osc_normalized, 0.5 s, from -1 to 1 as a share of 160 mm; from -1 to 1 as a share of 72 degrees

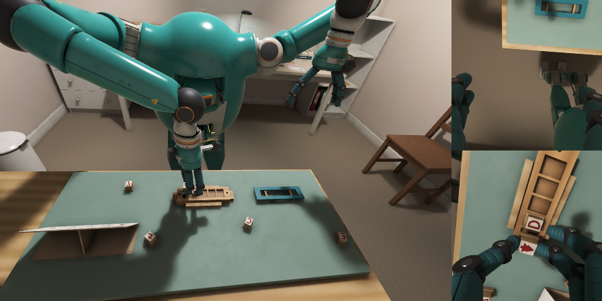R 433 -39 73, -1 0 -100, 94 34 -1, 23, tips 0 -16 146, 12 32 146, -12 16 147. L 296 327 271, 0 0 -100, 0 -100 0, 126, tips 0 75 145, 12 -74 147, -12 -74 147. Base. Camera 810 -34 504, -76 17 -63, 14 98 11

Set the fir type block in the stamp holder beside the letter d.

[0.013, 0.007, -0.036, 0.000, -0.001, 0.016, 0.87, 0.000, 0.000, 0.000, 0.000, 0.000, 0.000, 0.000, 0.000, 0.000, 0.000, 0.000, 0.000, 0.000, 0.000, 0.000, -1.00, 0.000, 0.000, 0.000, 0.000, 0.000, 0.000, 0.000, 0.000, 0.000, 0.000, 0.000, 0.000]
